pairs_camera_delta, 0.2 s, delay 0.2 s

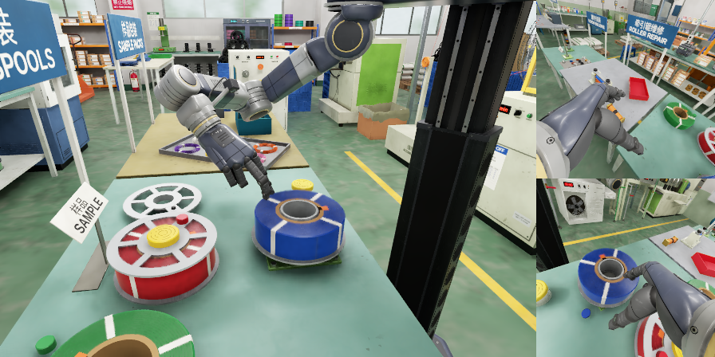R -36 9 657, 26 76 59, 66 31 -69, 91, tips 15 -7 124, 23 97 127, 7 101 125, -10 40 66, -22 39 59. L 304 -14 209, -70 54 46, 30 -37 88, 96, tips 15 12 123, 21 -106 124, 4 -106 125, -13 -107 122, -28 -104 102. Base. Camera 428, 0 -90 -43

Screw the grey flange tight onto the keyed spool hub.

R: position x=-61 y=-17 z=+47 rotation rx=-7.9 ry=-14.0 rz=-5.1 grip=-1 thumb thumb_x=+0 thumb_y=+0 thumb_z=+1 index index_x=+0 index_y=+4 index_z=-2 middle middle_x=+0 middle_y=+0 middle_z=+0 ring ring_x=+0 ring_y=+0 ring_z=+0 little little_x=+1 little_y=+0 little_z=+1 | L: position x=+0 y=+0 z=+0 rotation rx=-0.1 ry=+0.0 rz=+0.0 | base forward=+0 left=+0 turn_left=+0.0
